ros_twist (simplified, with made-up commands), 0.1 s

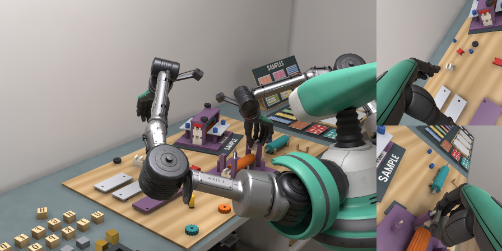R 537 -98 923, 3 -4 -100, 28 -96 5, 18, tips 16 31 123, 21 64 125, 5 63 125, -12 60 122, -27 61 109. L 578 260 1050, -1 0 -100, -97 26 1, 96, tips 15 12 123, 21 -106 124, 4 -106 125, -13 -107 122, -28 -104 102. Base. Camera -527 974 1566, 75 -56 -37, -59 -81 2

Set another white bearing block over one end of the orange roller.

right_twist: {linear: {x: 0.000, y: -0.001, z: -0.049}, angular: {x: 0.00, y: 0.00, z: 0.00}}
right_gripper: {position: 0.003}
right_thumb: {thumb_x: 0.010, thumb_y: -0.090, thumb_z: 0.030}
right_index: {index_x: 0.000, index_y: 0.050, index_z: 0.020}
right_middle: {middle_x: 0.000, middle_y: 0.030, middle_z: 0.010}
right_ring: {ring_x: 0.000, ring_y: 0.000, ring_z: 0.000}
right_little: {little_x: 0.000, little_y: 0.000, little_z: 0.000}
left_twist: {linear: {x: 0.000, y: 0.000, z: 0.000}, angular: {x: 0.00, y: 0.00, z: 0.00}}
left_gripper: {position: 0.096}
left_thumb: {thumb_x: 0.000, thumb_y: 0.000, thumb_z: 0.000}
left_index: {index_x: 0.000, index_y: 0.000, index_z: 0.000}
left_middle: {middle_x: 0.000, middle_y: 0.000, middle_z: 0.000}
left_ring: {ring_x: 0.000, ring_y: 0.000, ring_z: 0.000}
left_little: {little_x: 0.000, little_y: 0.000, little_z: 0.000}
cmd_vel: {linear: {x: 0.000, y: 0.000}, angular: {z: 0.00}}
